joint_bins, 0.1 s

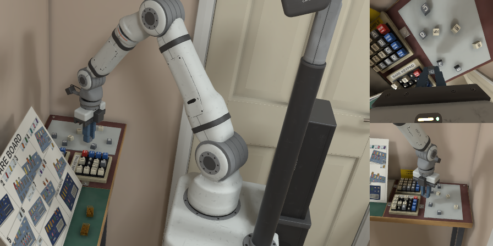R joints 30 34 110 0 36 -10, 494 -251 60, 0 0 -100, -34 -94 0, 17. Torso joints 535. Base. Camera 120 1109 977, 4 -86 -51, -98 -12 13

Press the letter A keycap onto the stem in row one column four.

124 127 131 130 127 165 0 128 128 128 128
